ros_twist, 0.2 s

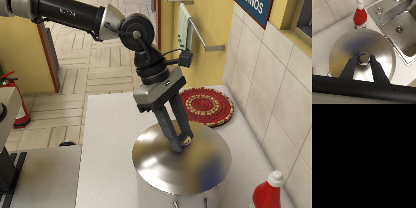R 626 -298 240, 33 -28 -90, -66 -75 0, 40. Camera 512 -762 723, 9 78 -62, 99 -12 -1

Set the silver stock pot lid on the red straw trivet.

twist: {linear: {x: 0.000, y: 0.000, z: 0.091}, angular: {x: 0.00, y: 0.00, z: 0.00}}
gripper: {position: 0.030}
